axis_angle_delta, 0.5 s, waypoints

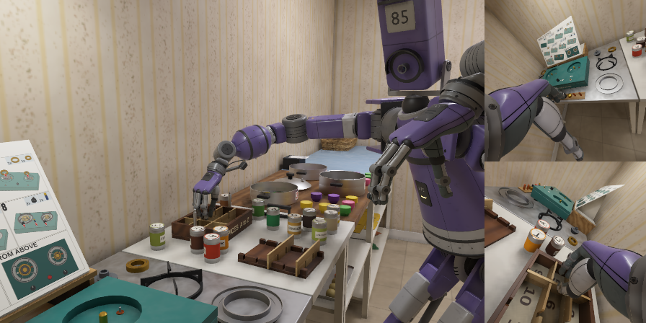R 654 -210 916, 6 6 -100, 65 75 8, 16, tips 15 31 124, 24 62 126, 6 62 125, -10 40 66. L 370 442 1146, 0 0 -100, -100 0 0, 96, tips 15 12 123, 21 -106 124, 4 -106 125, -13 -107 122. Base. Camera 702 954 1292, -14 -98 -17, -99 14 -1

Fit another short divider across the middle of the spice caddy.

right position: -7.9 8.6 1.7; rotation: -0.02 0.06 -1.00 35.3; gripper: 1.7; thumb: 0.0 0.0 0.0; index: 0.0 -0.1 0.0; middle: 0.0 -0.1 0.0; ring: 0.0 0.1 -0.1
left position: 0.0 0.1 0.0
base: 0.0 0.0 0.0
